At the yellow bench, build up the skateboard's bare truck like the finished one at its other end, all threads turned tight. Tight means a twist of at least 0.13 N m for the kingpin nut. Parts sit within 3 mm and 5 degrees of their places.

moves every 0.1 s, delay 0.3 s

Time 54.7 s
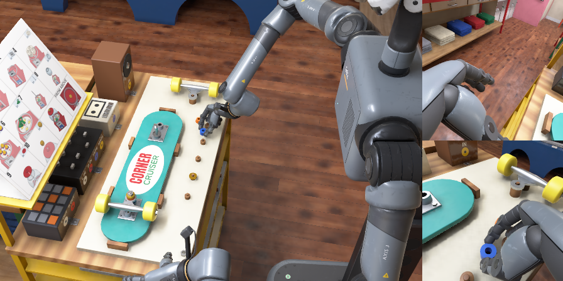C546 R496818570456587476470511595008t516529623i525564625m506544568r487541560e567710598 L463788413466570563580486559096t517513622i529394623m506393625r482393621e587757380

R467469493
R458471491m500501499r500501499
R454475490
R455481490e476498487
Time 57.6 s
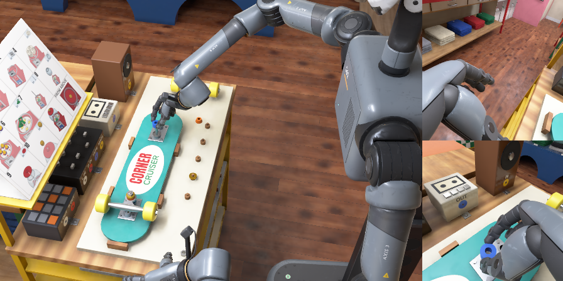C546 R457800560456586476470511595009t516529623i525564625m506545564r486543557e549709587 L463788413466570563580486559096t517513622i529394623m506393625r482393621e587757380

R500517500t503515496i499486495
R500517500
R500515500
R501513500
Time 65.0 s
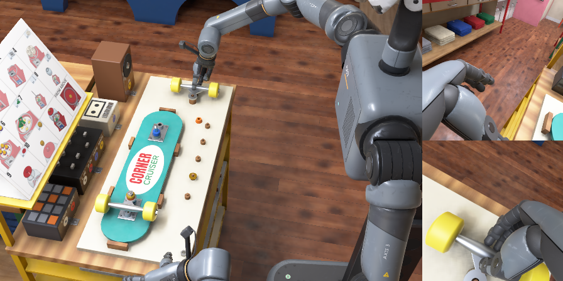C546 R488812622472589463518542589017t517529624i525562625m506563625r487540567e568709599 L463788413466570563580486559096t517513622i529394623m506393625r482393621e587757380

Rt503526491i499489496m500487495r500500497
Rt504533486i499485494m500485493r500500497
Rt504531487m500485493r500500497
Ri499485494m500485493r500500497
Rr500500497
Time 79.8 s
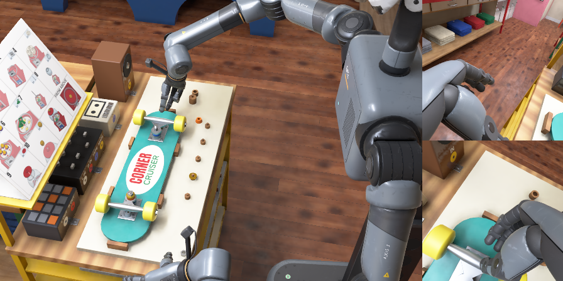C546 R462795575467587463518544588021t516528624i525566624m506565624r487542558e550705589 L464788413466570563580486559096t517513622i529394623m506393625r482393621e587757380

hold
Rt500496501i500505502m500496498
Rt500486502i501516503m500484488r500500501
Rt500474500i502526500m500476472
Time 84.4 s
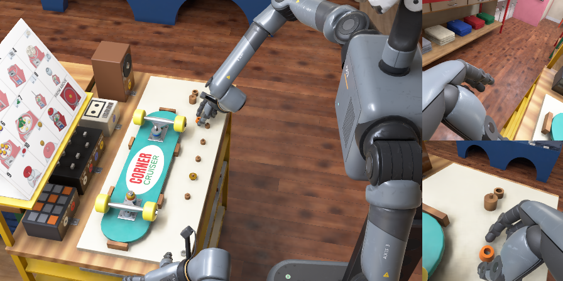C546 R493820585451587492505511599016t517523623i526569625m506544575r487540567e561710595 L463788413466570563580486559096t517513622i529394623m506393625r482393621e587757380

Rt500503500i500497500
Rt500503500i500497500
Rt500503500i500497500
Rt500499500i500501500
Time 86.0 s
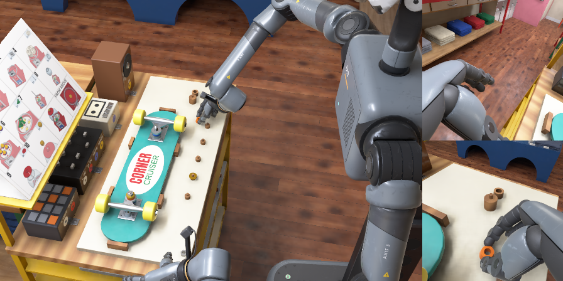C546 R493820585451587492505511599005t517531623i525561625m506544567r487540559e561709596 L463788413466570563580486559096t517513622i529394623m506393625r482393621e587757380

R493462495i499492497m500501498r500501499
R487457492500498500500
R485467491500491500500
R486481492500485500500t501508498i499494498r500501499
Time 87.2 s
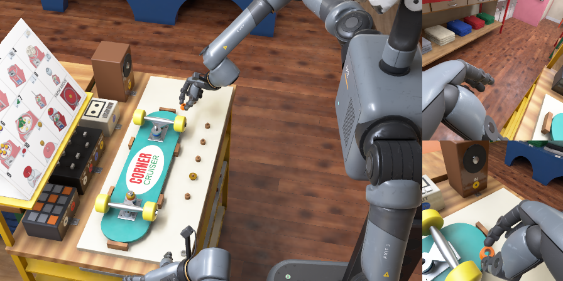C546 R479795576458587474465511593005t516531623i525561624m506545564r486543557e566694599 L463788413466570563580486559096t517513622i529394623m506393625r482393621e587757380

R480501488499483500500
R477502486500485500500
R478504486500490500500t503508498
R481506488500493500500
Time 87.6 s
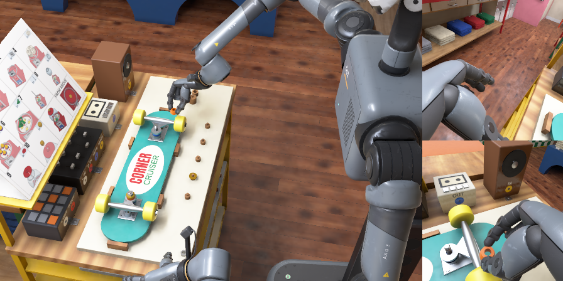C546 R470795571467587463440511579005t516531623i525561624m506545564r486543557e562694597 L463788413466570563580486559096t517513622i529394623m506393625r482393621e587757380

R489504493
hold
hold
R501500501
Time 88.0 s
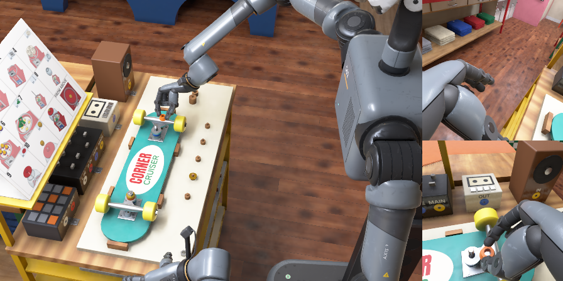C546 R461797564474587457427511567005t517531623i525561624m506545564r486543557e554696592 L463788413466570563580486559096t517513622i529394623m506393625r482393621e587757380

R499500500
R494501495500500498500
R490501490500500497500
R491502490500500497500
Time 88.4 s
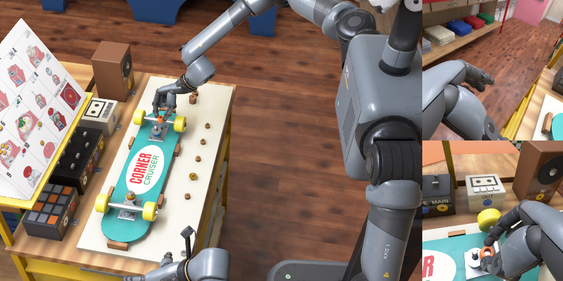C546 R460797565474587457427511567005t517531623i525561624m506545564r486543557e554696592 L464788413466570563580486559096t517513622i529394623m506393625r482393621e587757380

R494504493
R497504497
R499503500
R500502501
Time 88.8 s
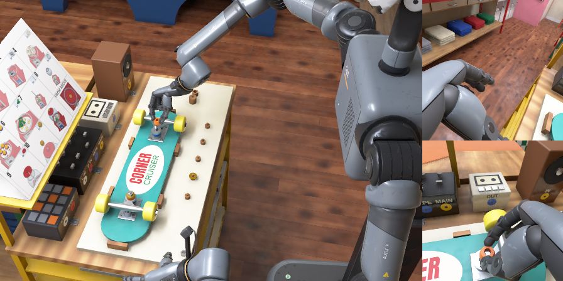C546 R457798561477587457427514567005t517531623i525561624m506545564r486543557e550697589 L463788413466570563580486559096t517513622i529394623m506393625r482393621e587757380

R500502501
R500502500
R500502500
hold
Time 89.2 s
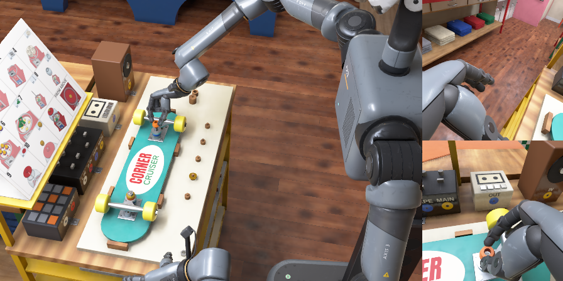C546 R456799561477587457427514567005t517531623i525561624m506545564r486543557e549698588 L463788413466570563580486559096t517513622i529394623m506393625r482393621e587757380

hold
R500500500
hold
R500501500
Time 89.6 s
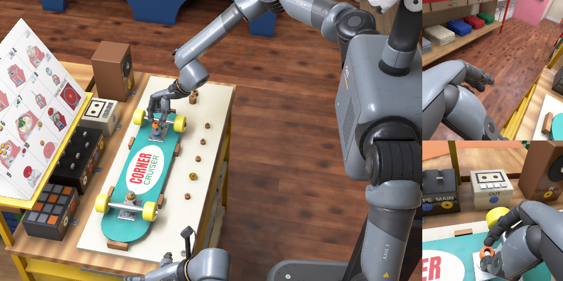C546 R456800561477587457427514567005t517531623i525561624m506545564r486543557e549698588 L463788413466570563580486559096t517513622i529394623m506393625r482393621e587757380

R500506500
R501511500
R501513500
R500511500
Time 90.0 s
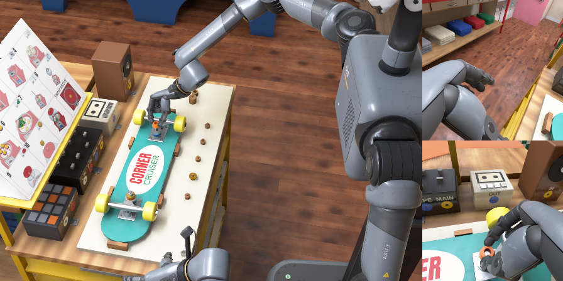C546 R456800561477587457427514567005t517531623i525561624m506545564r486543557e549698588 L463788413466570563580486559096t517513622i529394623m506393625r482393621e587757380

R500508500
R500505500
R501505500
hold
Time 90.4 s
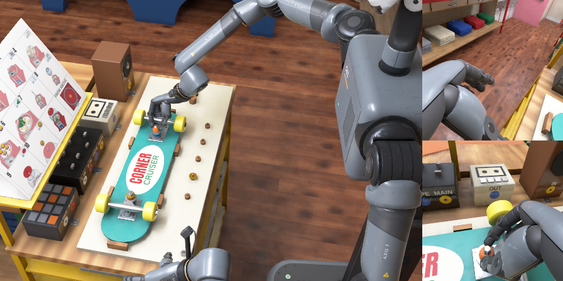C546 R456805561477587457427514567005t517531623i525561624m506545564r486543557e547702587 L463788413466570563580486559096t517513622i529394623m506393625r482393621e587757380

hold
R501502500500500500500t501504499i500496499
R501498501t500501500i500500501
R502489503t500499500i500501500
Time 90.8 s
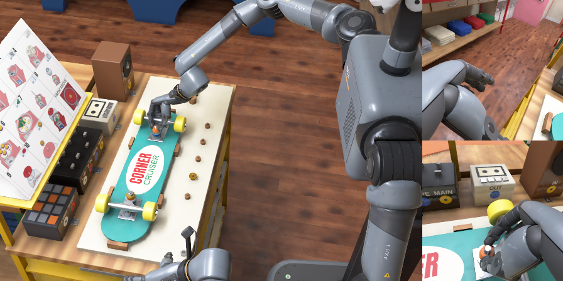C546 R456805561476587457427513567006t517531623i525561624m506545564r486543557e547702586 L464788413466570563580486559096t517513622i529394623m506393625r482393621e587757380

R503479505t500498500i500501500
R503470505t500497500i500502499
R503470504t500492500i501508500m500499505r500498504e509478507 Le500500501
R502480502m500500506r500499505
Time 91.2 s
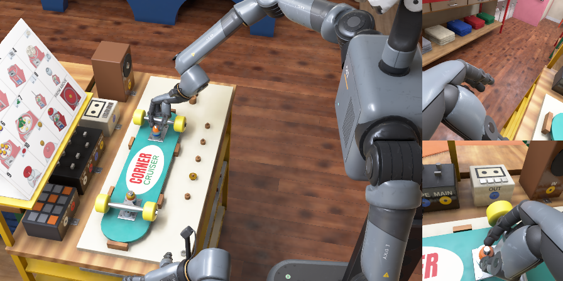C546 R457804561476587457427514567007t517530624i525562625m506545564r486543557e548701588 L463788413466570563580486559096t517513622i529394623m506393625r482393621e587757380

Rm500500506r500499505
Rm500500506r500499506
Ri500501500m500499505r500499505
hold
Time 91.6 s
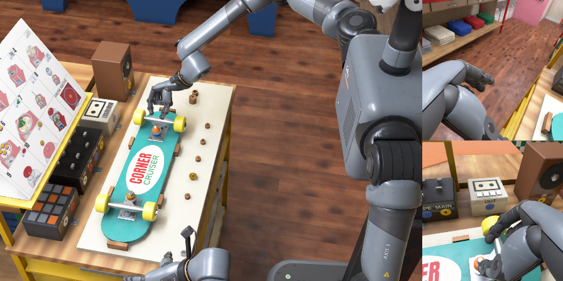C546 R458792563476587457427513568017t517523624i526569625m506544568r487541560e552693591 L464788413466570563580486559096t517513622i529394623m506393625r482393621e587757380

Rt500496501i501506502
Rt499486502i501517503m500500501
Rt500474500i503527500
Rt500471498i503527497r500500501
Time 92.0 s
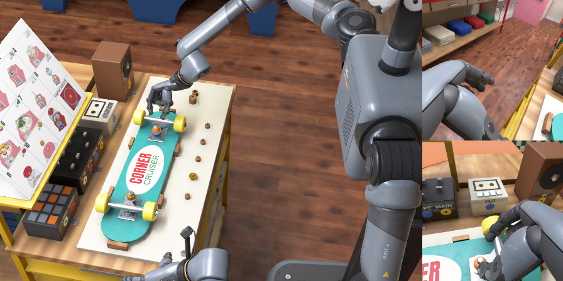C546 R458793563476587457427514567018t517522624i526570625m506544574r487540566e552693591 L463788413466570563580486559096t517513622i529394623m506393625r482393621e587757380

Rt501478496i502518496
hold
hold
Rt500498500
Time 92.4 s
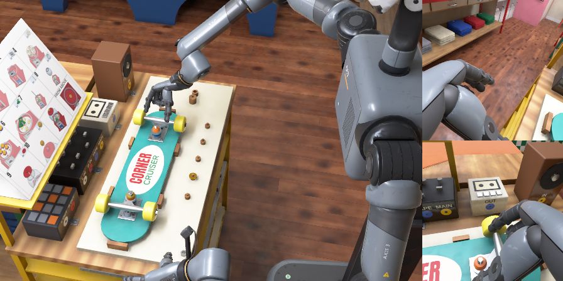C546 R458793563476587457427513567055t517499624i528597626m506544575r487540566e552693591 L463788413466570563580486559096t517513622i529394623m506393625r482393621e587757380

hold
hold
R501500499t500503501i500499501
R507502491503500499500t500512502i499489502
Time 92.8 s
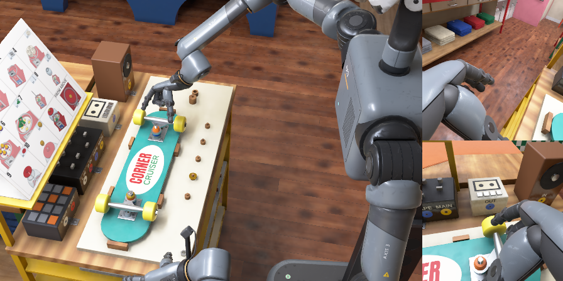C546 R458793563476587457427513567071t517487622i529605623m506544575r487540567e552693591 L463788413466570563580486559096t517513622i529394623m506393625r482393621e587757380

R513504480505500497500i499483500
R519506469508499496500t500512500
R524508463510499495500t499510495i499490492
R526508460511500494500t500512489i500490486
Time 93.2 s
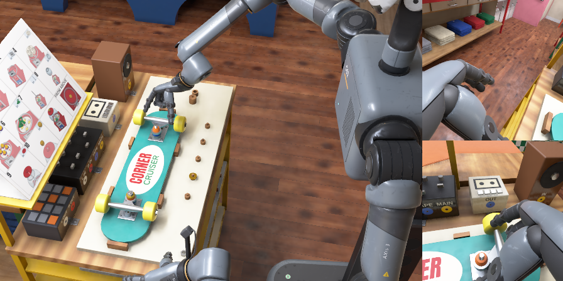C546 R461794559478589460428513568056t517496624i528594625m506544575r487540567e551693590 L463788413466570563580486559096t517513622i529394623m506393625r482393621e587757380

R527509459512500494500t500512485i499489486
R527510458512499494500t500511489i499490492
R527510459512499494500t500509494i500497498e475505474
R527513460513499493500t500503498i500496500
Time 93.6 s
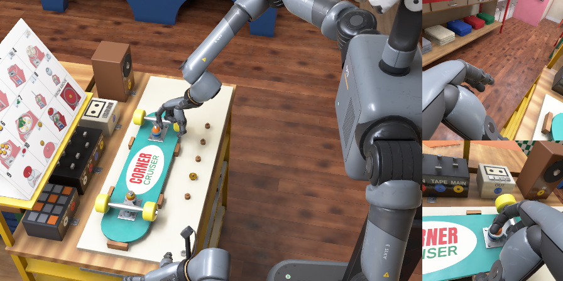C546 R472798542486596475428508569033t517511614i527578612m506544575r487540567e546694586 L463788413466570563580486559096t517513622i529394623m506393625r482393621e587757380

R524518462513499493500t500504499
R519524469510499494500t500501499i500497499r500500499
R514528479506500496500t500501500i500499500r500500499
R508527490504500498500i500498499
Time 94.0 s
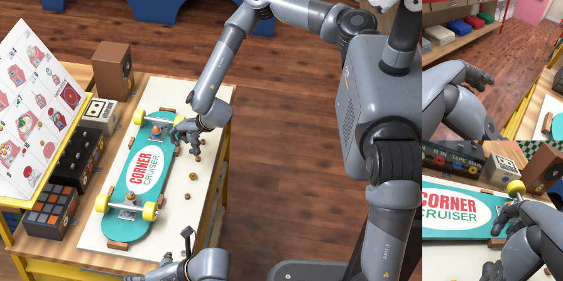C546 R483804526495600493428502569023t517519608i526573609m506544575r487540567e535699572 L463788413466570563580486559096t517513622i529394623m506393625r482393621e587757380

R503522497t500502500i500496499m500500498r500500498
R501512500t500501500i500501500m500500501r500500501
R500504500500500500500m500500501
hold
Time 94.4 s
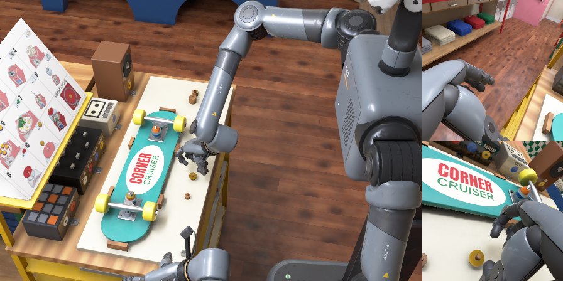C546 R487814520499600500427500569021t517520608i526571609m506544575r487540566e531706564 L463788413466570563580486559096t517513622i529394623m506393625r482393621e587757380

hold
R500507498
R500514496
R501514497
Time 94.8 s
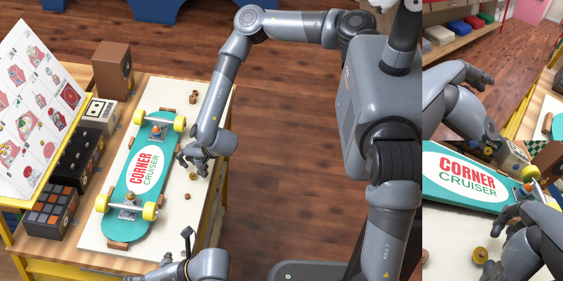C546 R487816520500600500427500569020t517521608i526572609m506544575r487540567e531708563 L463788413466570563580486559096t517513622i529394623m506393625r482393621e587757380

R500509499
R500505500
hold
hold
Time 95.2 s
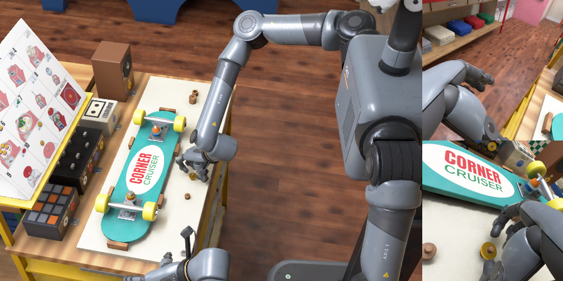C546 R487821519500600500427500569020t517521608i526572609m506544575r487540567e531712561 L463788413466570563580486559096t517513622i529394623m506393625r482393621e587757380

Rt500503500i500497500
Rt500505500i500495500
hold
Ri500495500
Ri500495500
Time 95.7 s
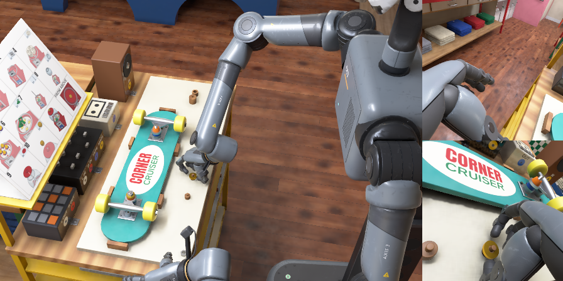C546 R488822519500600500427500569020t517521608i526572609m506544575r487540567e531712561 L463788413466570563580486559096t517513622i529394623m506393625r482393621e587757380

Rt500501500i500495500
Rt500502500i500495500
Rt500503500i500495500
Rt500501500i500499500
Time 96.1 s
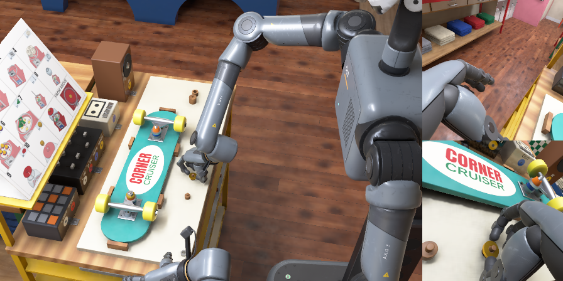C546 R488822519500600500427500569011t517526608i526564609m506544575r487540567e531712561 L463788413466570563580486559096t517513622i529394623m506393625r482393621e587757380

Rt500502498i500497498m500500499r500500499
Rt501505498i500495497m500500497r500500497
Rt501506497i500493496
Rm500500497r500500497
